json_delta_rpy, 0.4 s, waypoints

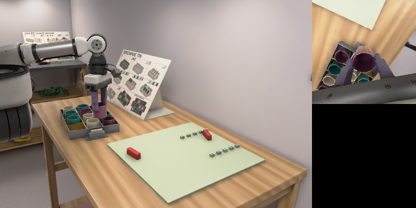R 563 243 138, 0 0 -100, -80 -61 0, 48. Base. Camera 218 -647 467, 53 79 -32, 84 -55 3

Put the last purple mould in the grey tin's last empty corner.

{"arm": {"position": {"x": -60.9, "y": 67.9, "z": -11.6}, "rotation": {"roll": 0.4, "pitch": -0.5, "yaw": -0.9}, "grip": 0.39}, "base": {"forward": 0.1, "left": -0.1, "turn_left": 0.0}}
